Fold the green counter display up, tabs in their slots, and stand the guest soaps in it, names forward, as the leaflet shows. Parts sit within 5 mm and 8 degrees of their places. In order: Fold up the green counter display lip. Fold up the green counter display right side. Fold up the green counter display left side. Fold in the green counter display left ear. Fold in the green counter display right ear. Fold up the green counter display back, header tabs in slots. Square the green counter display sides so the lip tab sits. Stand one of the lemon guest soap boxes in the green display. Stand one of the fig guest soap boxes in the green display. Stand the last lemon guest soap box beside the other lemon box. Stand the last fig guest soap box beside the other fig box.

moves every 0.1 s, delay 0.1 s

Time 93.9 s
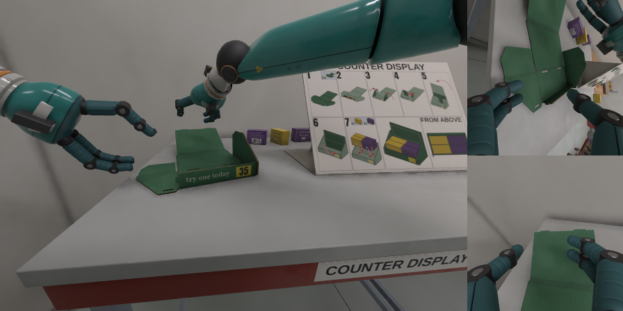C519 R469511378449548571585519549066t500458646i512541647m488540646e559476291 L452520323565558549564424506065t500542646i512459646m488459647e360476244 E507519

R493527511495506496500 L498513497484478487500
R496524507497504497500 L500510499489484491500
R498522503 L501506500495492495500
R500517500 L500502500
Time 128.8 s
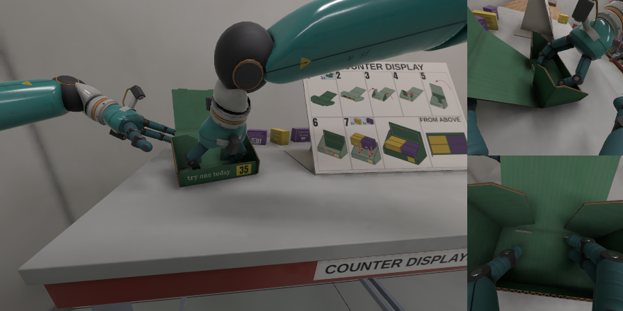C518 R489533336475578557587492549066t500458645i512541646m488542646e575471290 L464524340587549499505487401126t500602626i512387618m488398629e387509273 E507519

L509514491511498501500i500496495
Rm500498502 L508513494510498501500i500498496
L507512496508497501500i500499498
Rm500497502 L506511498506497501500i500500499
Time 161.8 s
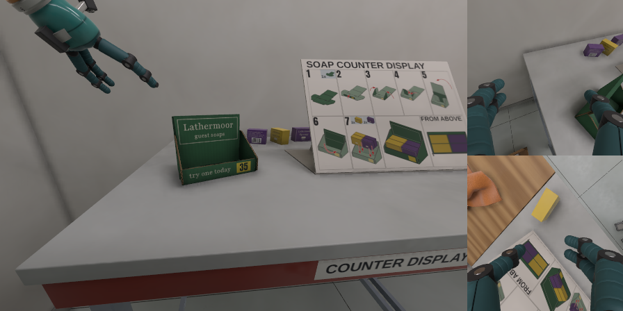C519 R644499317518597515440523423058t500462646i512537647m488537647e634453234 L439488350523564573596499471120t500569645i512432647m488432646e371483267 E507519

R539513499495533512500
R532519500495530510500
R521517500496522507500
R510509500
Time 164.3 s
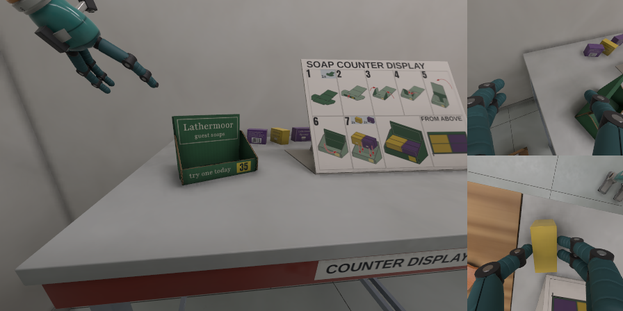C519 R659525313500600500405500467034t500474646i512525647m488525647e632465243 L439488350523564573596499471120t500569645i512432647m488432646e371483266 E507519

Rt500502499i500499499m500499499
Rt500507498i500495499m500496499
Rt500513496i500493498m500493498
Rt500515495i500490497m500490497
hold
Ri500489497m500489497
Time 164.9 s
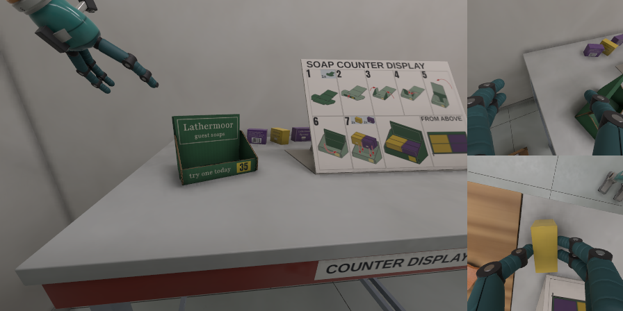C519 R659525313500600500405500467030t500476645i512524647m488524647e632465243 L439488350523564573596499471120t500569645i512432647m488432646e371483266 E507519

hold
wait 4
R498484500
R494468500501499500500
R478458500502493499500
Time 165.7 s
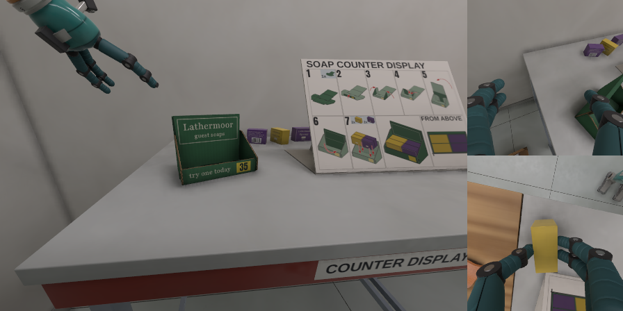C519 R658521313500600500405500467030t500477645i512524647m488524646e632464243 L439488350523564573596499471120t500569645i512432647m488432646e371483266 E507519

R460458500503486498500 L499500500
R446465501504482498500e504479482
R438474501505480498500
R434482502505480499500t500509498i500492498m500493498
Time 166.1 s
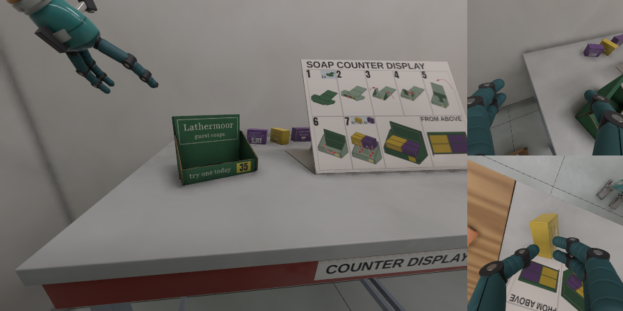C519 R641505313503600506414506449013t500486642i512516645m488516645e633456236 L439488350523564573596499471120t500569645i512432647m488432646e371483266 E507519

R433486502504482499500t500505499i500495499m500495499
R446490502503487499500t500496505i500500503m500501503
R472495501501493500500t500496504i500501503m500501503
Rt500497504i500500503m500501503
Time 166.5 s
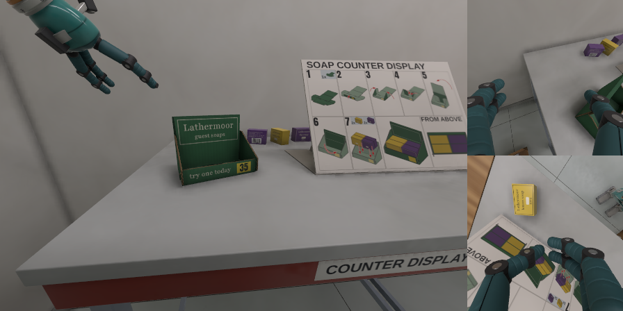C519 R616499314504599513429512431007t500489643i512512645m488513645e633454235 L439489350523564573596499471120t500569645i512432647m488432646e371483266 E507519

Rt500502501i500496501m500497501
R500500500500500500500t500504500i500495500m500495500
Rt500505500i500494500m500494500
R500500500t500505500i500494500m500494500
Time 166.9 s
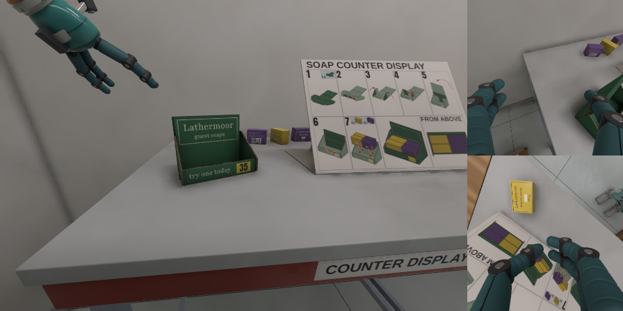C519 R616499314504599512429511430002t500490645i512509647m488510647e633454236 L439488350523564573596499471120t500569645i512432647m488432646e371483266 E507519

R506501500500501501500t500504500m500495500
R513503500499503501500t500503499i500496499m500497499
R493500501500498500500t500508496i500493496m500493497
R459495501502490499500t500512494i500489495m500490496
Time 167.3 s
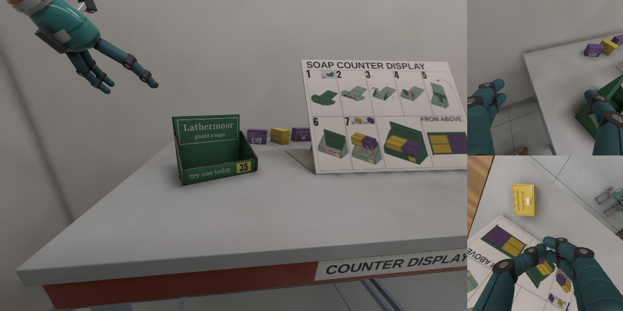C519 R619499314503599512427510432000t500494645i512505647m488505646e633454235 L439488350523564573596499471120t500569645i512432647m488432646e371483266 E507519

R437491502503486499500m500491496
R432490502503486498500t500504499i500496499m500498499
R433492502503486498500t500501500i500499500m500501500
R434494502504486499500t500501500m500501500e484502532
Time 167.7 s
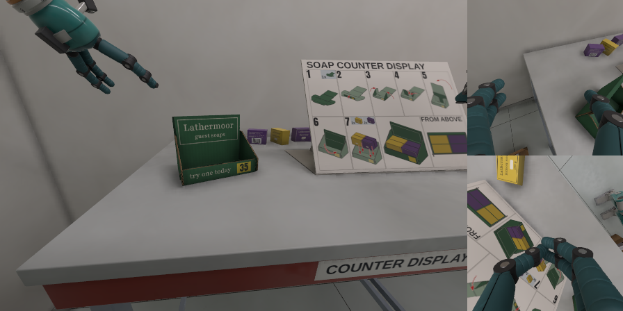C519 R593496316503599517443515420000t500496644i512503646m488504646e631455242 L439488350523564573596500471120t500569645i512432647m488432646e371483266 E507519

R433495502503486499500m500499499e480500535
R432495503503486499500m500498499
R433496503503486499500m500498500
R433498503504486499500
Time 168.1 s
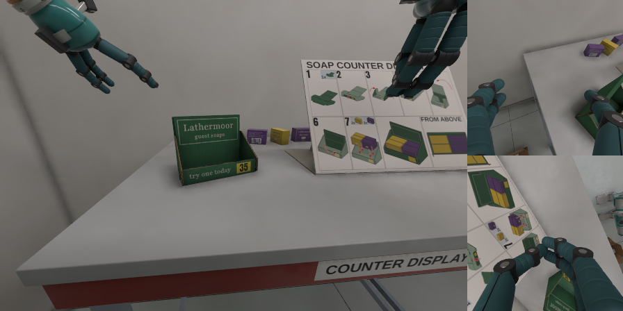C519 R564493317501597522461521410000t500495645i512503647m488505646e622455258 L439488350523564573596500471120t500569645i512432647m488432646e371483266 E507519

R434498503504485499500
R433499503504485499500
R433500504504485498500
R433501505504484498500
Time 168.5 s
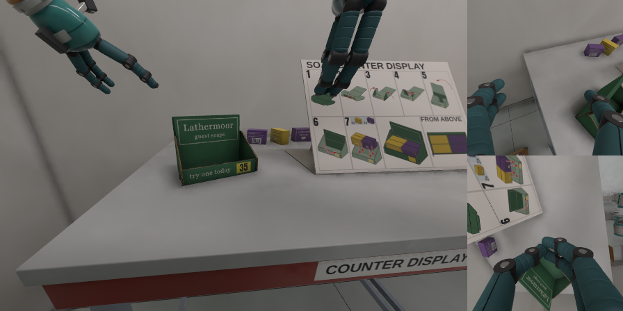C519 R535493319498596528482527405000t500495645i512503647m488504646e606456274 L439488350523564573596500471120t500569645i512432647m488432646e371483266 E507519

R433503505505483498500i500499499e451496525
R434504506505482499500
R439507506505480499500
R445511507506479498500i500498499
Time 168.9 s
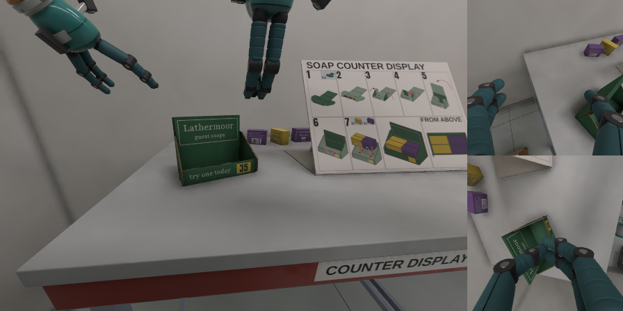C519 R506494321493594532507533406000t500495645i512504646m488504646e584455286 L439489350523564573596500471120t500569645i512432647m488432646e371484266 E507519

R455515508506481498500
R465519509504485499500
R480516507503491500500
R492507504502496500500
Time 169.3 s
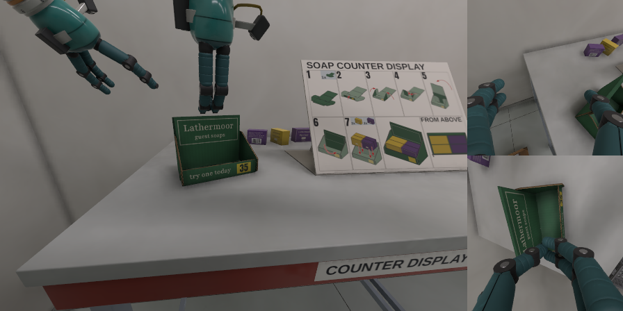C519 R488501325487592536531538413000t500495645i512504646m488504647e569458290 L439489350523564573596499471120t500569645i512432647m488432646e371484266 E507519

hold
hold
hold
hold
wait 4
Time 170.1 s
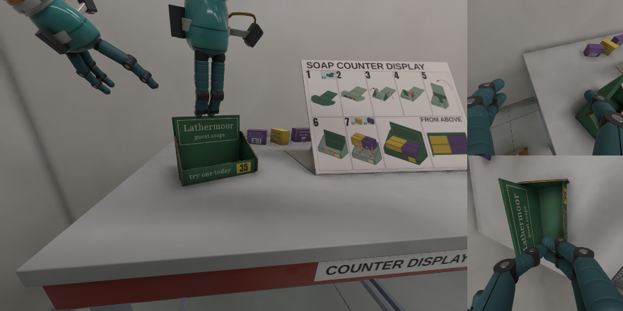C519 R487502325486592537533539414000t500495645i512504646m488504647e568459291 L439489350523564573596499471120t500569645i512432647m488432646e371484266 E507519

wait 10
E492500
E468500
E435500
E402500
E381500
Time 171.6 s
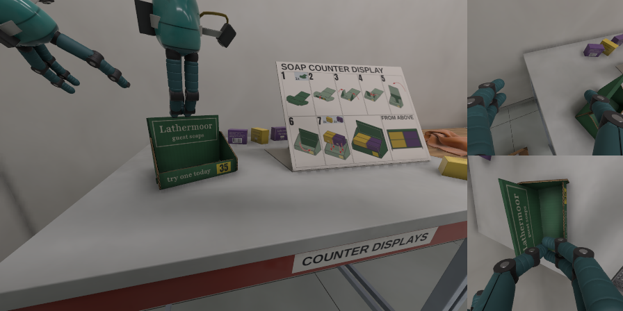C519 R466502320479592533551539423000t500495645i512504646m488504646e553459304 L414489333506564576600499492120t500569645i512432647m488432646e366484237 E494519

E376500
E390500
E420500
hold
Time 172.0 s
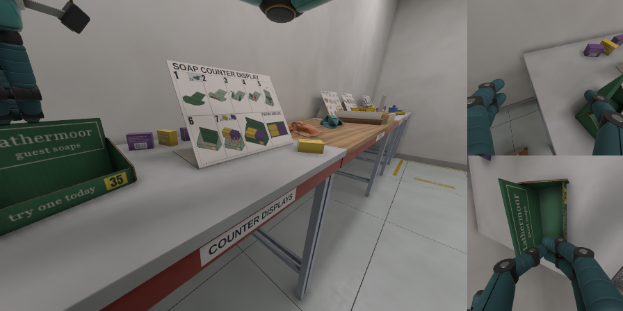C519 R429502297467592521579539452000t500495645i512504646m488504646e515459319 L376489286473564572593499535120t500569645i512432647m488432646e374484179 E469519

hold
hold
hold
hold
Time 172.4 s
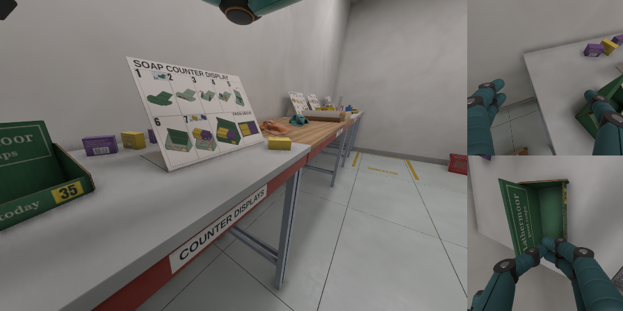C519 R422502289465592517583539461000t500495645i512504646m488504646e505459320 L371489273466564568589499545120t500569645i512432647m488432646e380484166 E463519

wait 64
R526499510497498498500t500499500i500501500m500501500
R552498522495496496500t500481504i500519504m500519504
R562498533495495496500t500457504i500539504m500539504
R559500538495495495500t500452501i500553499m500552499
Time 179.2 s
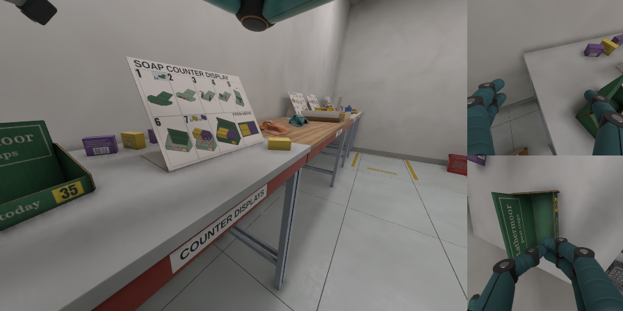C518 R433501293467593513585536462000t500492646i512507647m488507647e514460326 L371489272466564569589499545120t500569645i512432647m488432646e380484166 E463519

R555502541495495495500t500460497i500541497m500541497
R554502543495496495500i500525496
R554502544495496496500
R553503545496496496500t500496499
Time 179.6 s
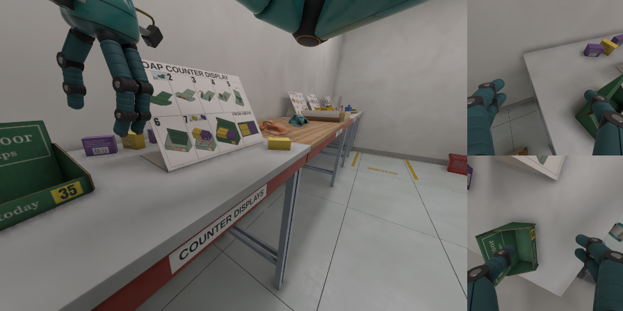C519 R457502310472596504590528466096t500443647i512556648m488556648e541463335 L371489272466564569589499545120t500569645i512432647m488432646e380484166 E463519

R552504545496496496500
R551504545497497496500e554494494
R551504546497497496500
R550504546497496497500
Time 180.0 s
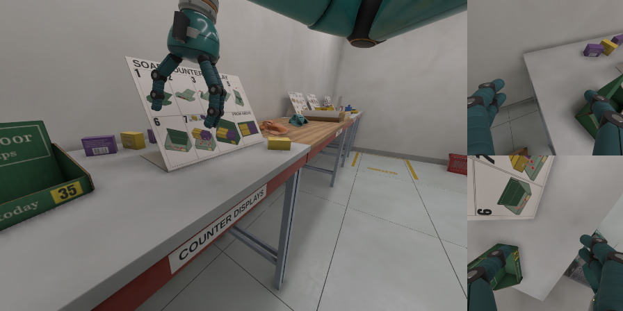C519 R483504331477597497593521470103t500439646i512560647m488559647e572461334 L371489273466564569589499545120t500569645i512432647m488432646e380484166 E463519

R550504547496496497500
R551505547497496496500
R550506547497496496500
R549507547497496496500
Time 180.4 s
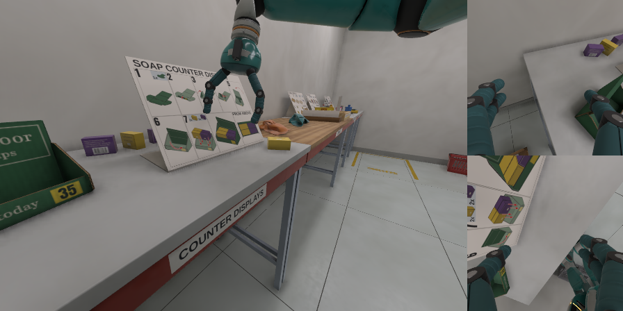C519 R502505349482598491595515474103t500439646i512560647m488559647e583460330 L371488273466564569589499545120t500569645i512432647m488432646e380484166 E463519

R550508547496496496500
R550510547496496495500
R548512546496495495500
R544514542496494495500
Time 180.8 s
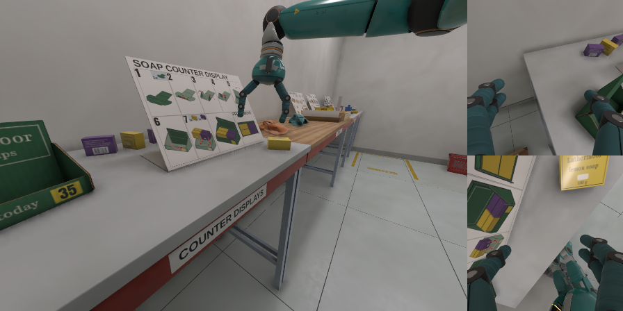C519 R524509368488598483597509479103t500439646i512560647m488559647e587461328 L371489272466564568589499545120t500569645i512432647m488432646e380484166 E463519

R536518534497495495500
R526520526497496495500
R513514514
R503505505500498498500
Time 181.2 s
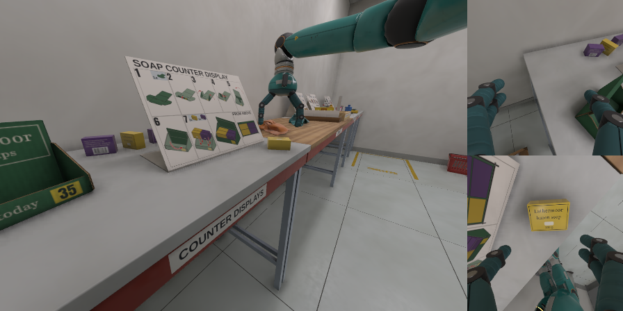C519 R540516383495597476599502485103t500439646i512560647m488559647e580465331 L371489273466564568589499545120t500569645i512432647m488432646e380484166 E463519

hold
hold
hold
R499501500
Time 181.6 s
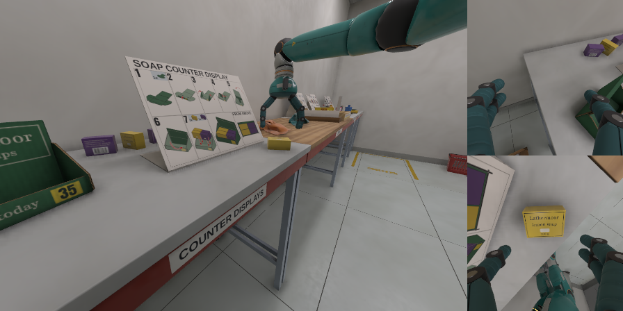C519 R541517384497597475599500487103t500439646i512560647m488559647e578466332 L371488273466564568589499545120t500569645i512432647m488432646e380484166 E463519

hold
R499501499
hold
hold
hold
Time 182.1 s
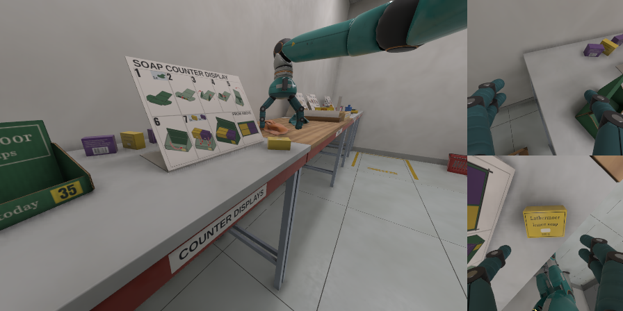C519 R541517384497597475599500487103t500439646i512560647m488559647e578466332 L371489273466564568589499545120t500569645i512432647m488432646e380484166 E463519

R501507507497501500500t500506500i500496500m500496500
R503515514493501501500
R503521515492501501500i500496500
R502520511494501501500t500499500i500500499m500501500
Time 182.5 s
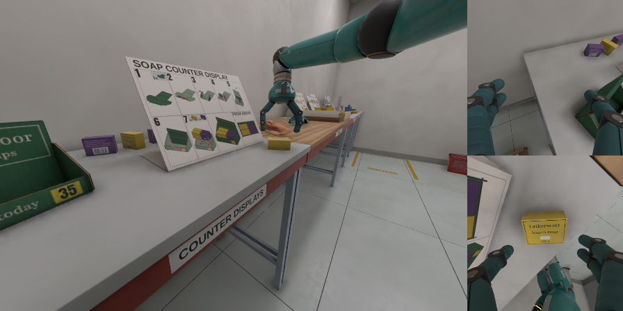C519 R542522387495595469599500486096t500444646i512557647m488557647e571468334 L371489272466564568589500545120t500569645i512432647m488432646e380484166 E463519

R502520507497500500500t500507501i500493501m500494501
R501520504t500499500i500498500m500497500
R501519502t500507501i500493501m500493501
R501512501t500518499i500484500m500485500
